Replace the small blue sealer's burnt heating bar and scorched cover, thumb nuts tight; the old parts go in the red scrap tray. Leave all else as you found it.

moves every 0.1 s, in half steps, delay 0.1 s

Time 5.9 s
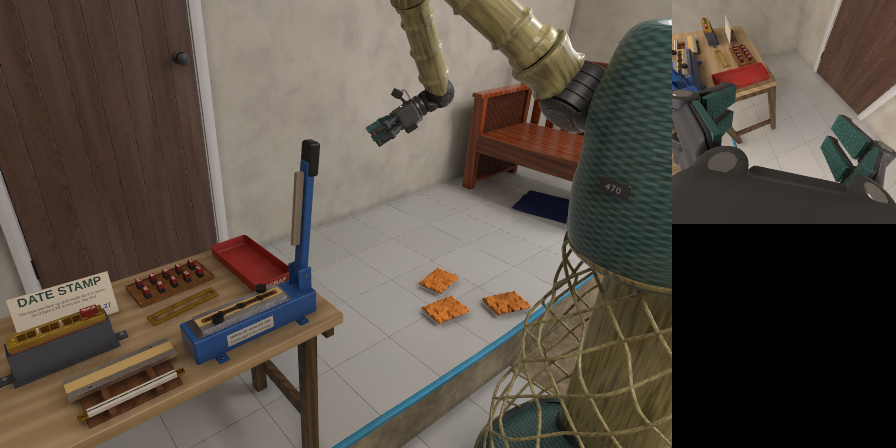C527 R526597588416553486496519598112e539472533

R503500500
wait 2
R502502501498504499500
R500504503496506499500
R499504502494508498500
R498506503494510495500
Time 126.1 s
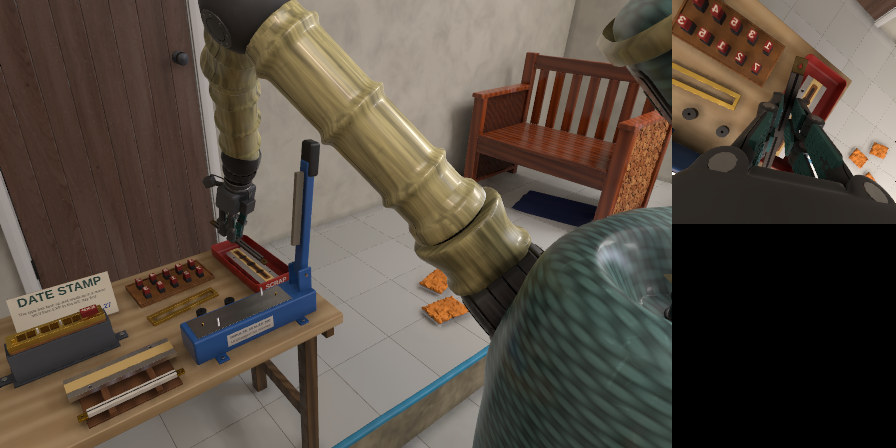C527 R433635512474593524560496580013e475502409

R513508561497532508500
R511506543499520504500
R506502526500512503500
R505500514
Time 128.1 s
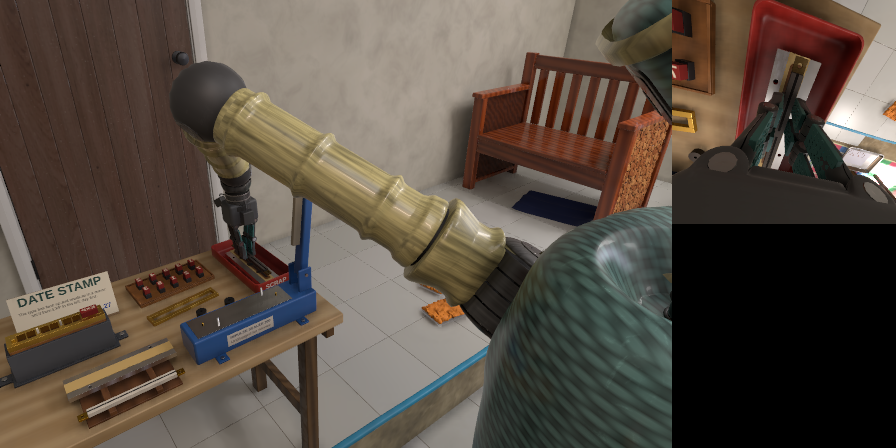C527 R437659526501600500577500564013e455535426

R501512498
hold
hold
hold
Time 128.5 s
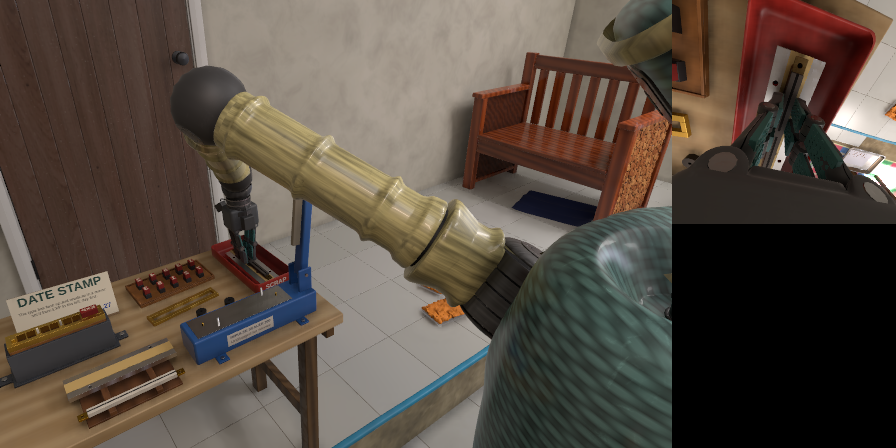C527 R437661526501600499577500564013e455537427

R501498498502500501515
hold
hold
hold
hold
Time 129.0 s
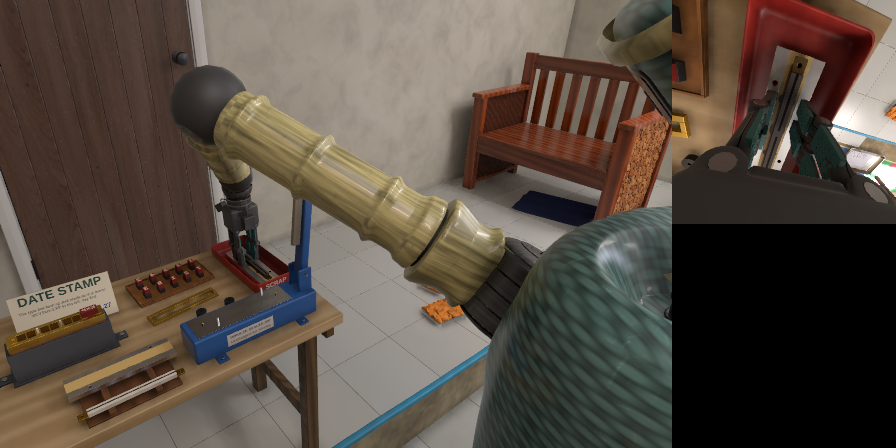C527 R437661526500600500577500564028e455537427

hold
R500478500
R500454500502500501500
R499430494507496507500
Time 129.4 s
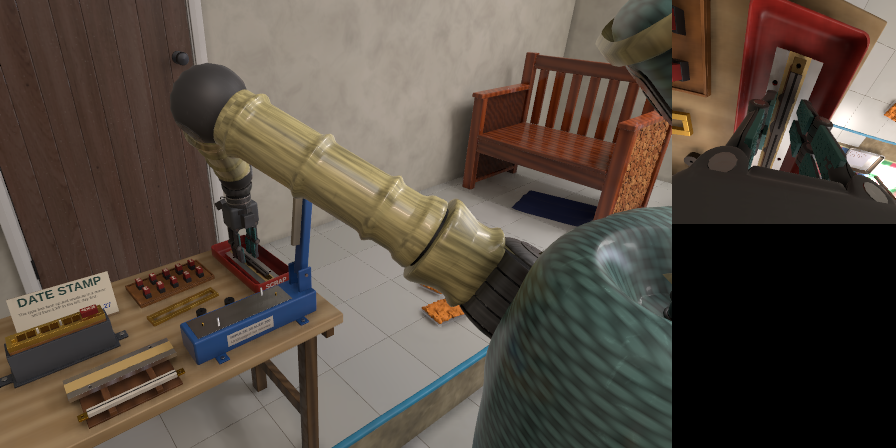C527 R437659526500600500577500564028e455536426

R500420490513490512500
R499424484520486517500
R496438478525486520500e542418456
R496450468528486523500e552412459
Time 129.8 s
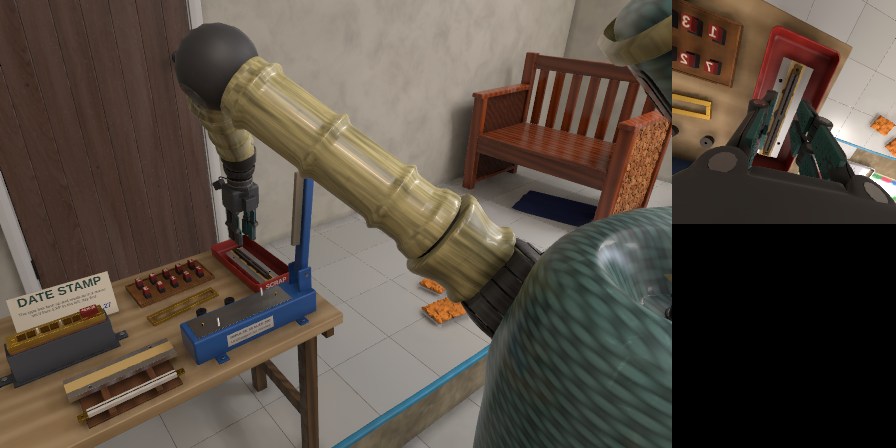C527 R436643524489599511572500570028e461522420

R497456456526484522500e563408464
R496460430518478513500e562420458
R495468408510472503500e552434449
R493482394507468497500
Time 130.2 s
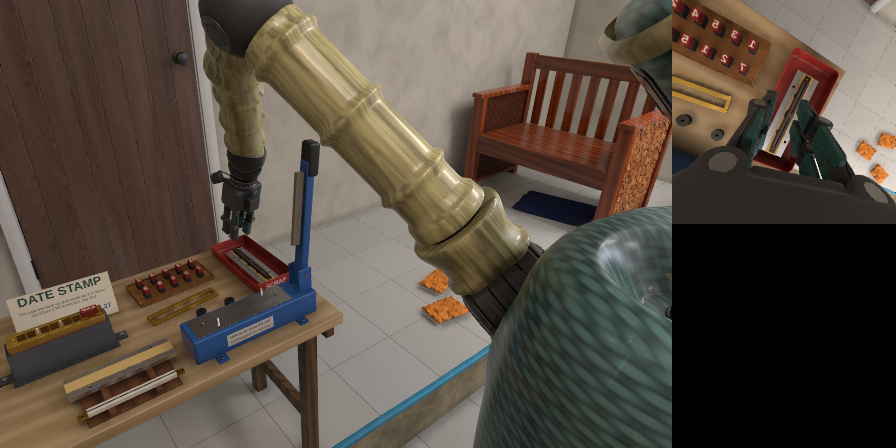C527 R435634512474594524561497579028e474504411

R492494388505468494500
R494500389503466492500
R491500390503464492500
R492500391502464494500
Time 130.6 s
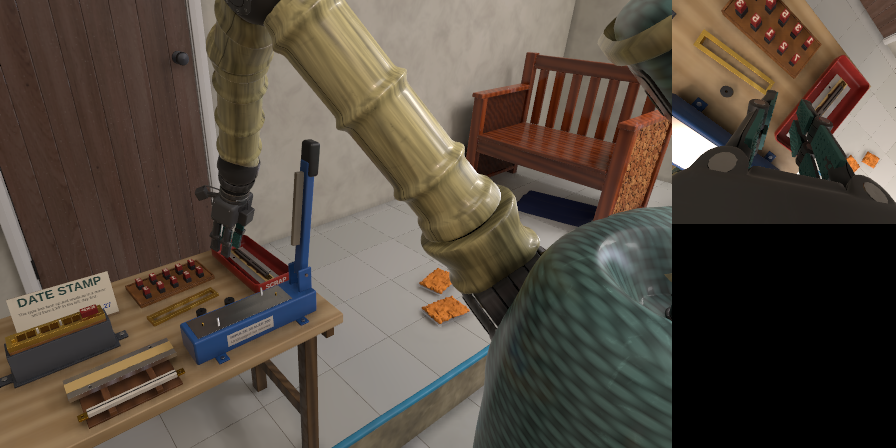C527 R434633488472593522540490591028e483493400

R492500391502464494500
R493500394502464494500
R493502394502464494500
R493502394504462495500
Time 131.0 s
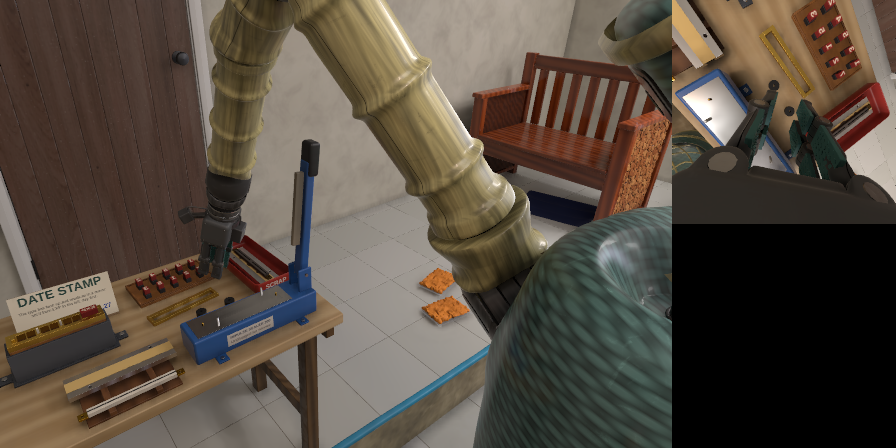C527 R433633465471594517513486598028e490486391

R491500393504462495500
R491500393504464495500
R490500391502464497500
R482504391501464498500
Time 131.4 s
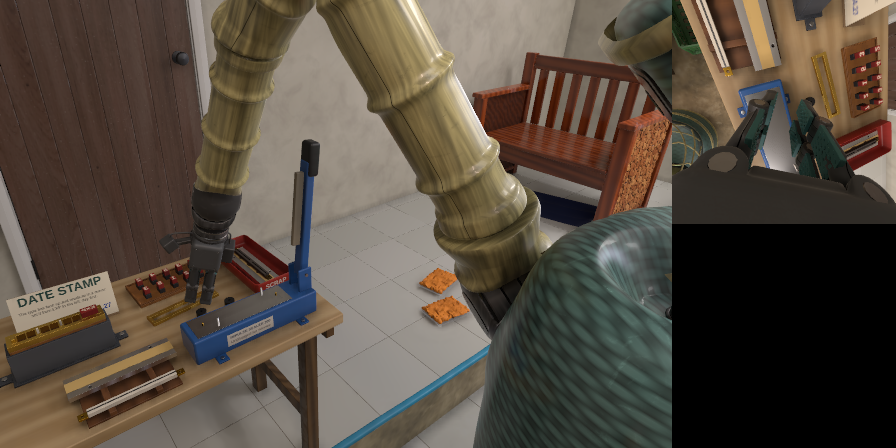C527 R431633441470594513485482597028e497482383

R474508395501466498500
R461514400501466498500
R449520404503468500500
R437524413503470500500
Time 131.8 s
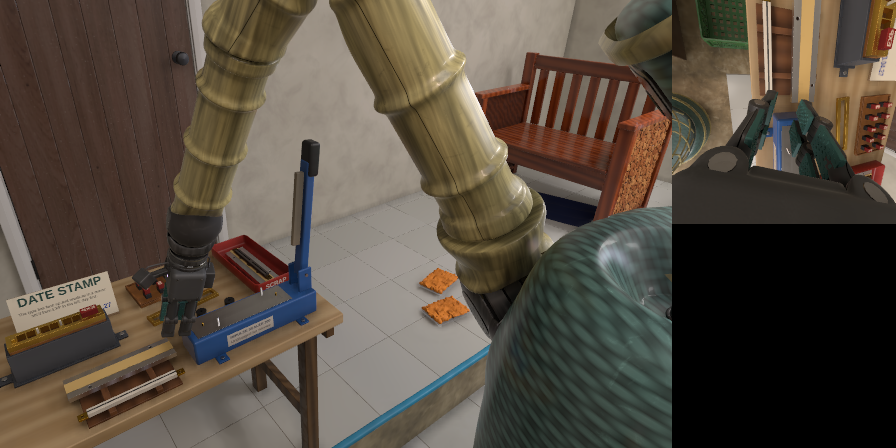C527 R425635419468595507461480590028e499481377

R432526426502474501500
R434526440502478501500
R444522455500484503500
R459516468500490503500
